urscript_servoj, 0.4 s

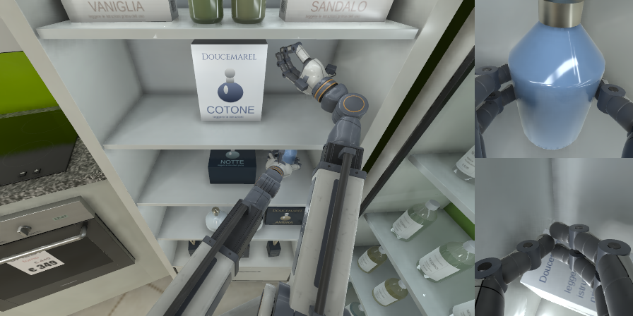R joints 43 121 32 90 -52 103, 562 -378 487, 92 23 31, 35 -14 -93, 0, tips 0 -8 143, 12 4 146, -12 4 146. L joints -53 89 113 -16 -15 107, 525 -435 110, 64 -73 -26, -75 -66 -1, 65, tips 0 42 145, 12 -39 146, -12 -40 146. Torso joints 681. Camera 39 -32 648, 69 -27 -67, -37 -93 0
servoj([0.7419, 2.1103, 0.032, 1.5663, -0.9133, 1.7951]) # right
rq_move(255) # right
set_thumb([0.000, -0.008, 0.143]) # right
set_index([0.012, 0.004, 0.146]) # right
set_middle([-0.012, 0.004, 0.146]) # right
servoj([-0.9283, 1.5605, 0.113, -0.2858, -0.2639, 1.8610]) # left
rq_move(124) # left
set_thumb([0.000, 0.042, 0.145]) # left
set_index([0.012, -0.039, 0.146]) # left
set_middle([-0.012, -0.040, 0.146]) # left
set_torso([0.681])

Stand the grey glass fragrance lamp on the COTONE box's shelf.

set_thumb([0.000, 0.014, 0.131]) # right
set_index([0.012, -0.013, 0.137]) # right
set_middle([-0.012, -0.013, 0.137]) # right
servoj([-0.9036, 1.5775, 0.061, 0.5007, -0.3104, 1.0437]) # left
rq_move(153) # left
set_thumb([0.000, 0.014, 0.140]) # left
set_index([0.012, -0.017, 0.142]) # left
set_middle([-0.012, -0.017, 0.142]) # left
